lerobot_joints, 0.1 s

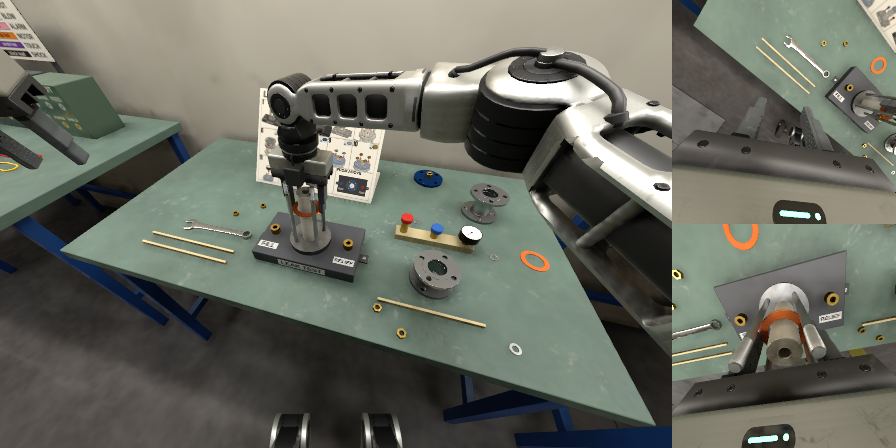R joints 99 -5 -104 58 105 -82 -103, 496 64 957, 0 0 -100, -27 -96 0, 63. L joints 139 77 -113 108 -82 98 41, 404 391 1122, 27 5 -96, 19 -98 0, 49. Torso joints 404. Base. Head 0 46. Camera 121 0 1278, 70 0 -72, 0 -100 0
{"right_j1.pos": 98.9, "right_j2.pos": -5.0, "right_j3.pos": -104.0, "right_j4.pos": 58.4, "right_j5.pos": 105.5, "right_j6.pos": -82.4, "right_j7.pos": -102.8, "right_grip.pos": 57, "left_j1.pos": 139.3, "left_j2.pos": 76.9, "left_j3.pos": -113.3, "left_j4.pos": 108.1, "left_j5.pos": -82.5, "left_j6.pos": 98.4, "left_j7.pos": 40.7, "left_grip.pos": 44, "t1.pos": 404.0, "forward.pos": 0.0, "left.pos": 0.0, "turn_left.pos": 0.0, "pan.pos": -0.1, "tilt.pos": 45.8}

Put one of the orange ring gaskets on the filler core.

{"right_j1.pos": 99.0, "right_j2.pos": -4.8, "right_j3.pos": -104.0, "right_j4.pos": 58.8, "right_j5.pos": 105.3, "right_j6.pos": -82.2, "right_j7.pos": -102.6, "right_grip.pos": 55, "left_j1.pos": 139.3, "left_j2.pos": 76.9, "left_j3.pos": -113.3, "left_j4.pos": 108.1, "left_j5.pos": -82.5, "left_j6.pos": 98.4, "left_j7.pos": 40.7, "left_grip.pos": 44, "t1.pos": 404.0, "forward.pos": 0.0, "left.pos": 0.0, "turn_left.pos": 0.0, "pan.pos": 0.0, "tilt.pos": 45.8}
